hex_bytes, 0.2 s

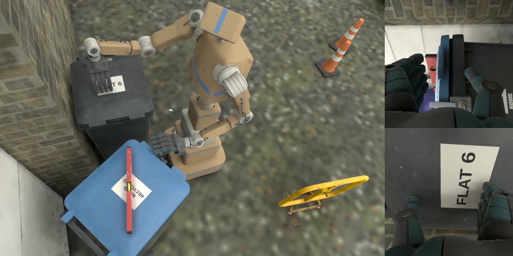R -433 1391 1104, 0 100 0, 32 0 -95, 156, tips 0 -96 181, 43 93 184, 14 93 184, -14 93 184, -43 93 184. L -59 1489 666, -95 -3 -32, -3 100 -1, 101, tips 0 56 184, 43 -72 184, 14 -72 184, -14 -72 184, -43 -72 184. Camera 2499, 9 87 48, 99 -11 0

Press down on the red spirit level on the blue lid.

7F37FE8078008008000008008008008008008008008008008008008008008008007E680A79582B7F58053878008AB7E4800800800800800800800800800800800800
